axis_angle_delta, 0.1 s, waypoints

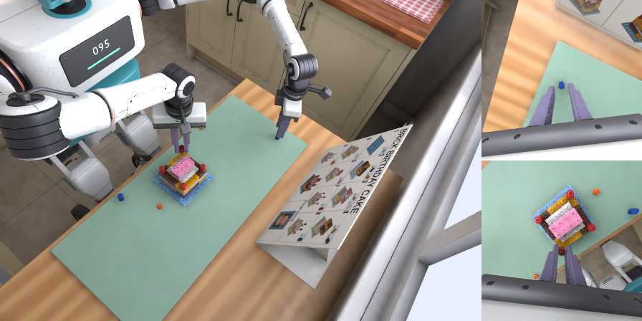R 362 21 92, 0 0 -100, -74 -67 0, 14. L 543 291 58, 0 0 -100, 50 -87 0, 30. Base. Camera 723 -365 866, -22 50 -84, 82 56 12

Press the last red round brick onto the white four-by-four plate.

right position: 0.1 0.0 -1.2; gripper: 0.0
left position: 0.0 0.0 -1.6; rotation: -0.05 0.38 0.93 0.7
base: 0.0 0.0 0.0
